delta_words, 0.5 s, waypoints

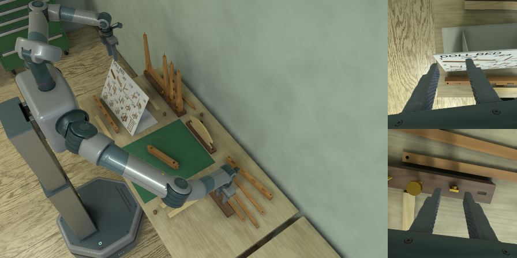R 176 1607 752, 0 100 0, 58 0 -81, 40. L -478 1367 1581, 0 100 0, 67 0 -74, 48. Base. Camera 2448, 1 80 60, 100 -2 0

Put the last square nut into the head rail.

R right 3 down 33 cw 2 L right 0 tipaway 0 B500500500
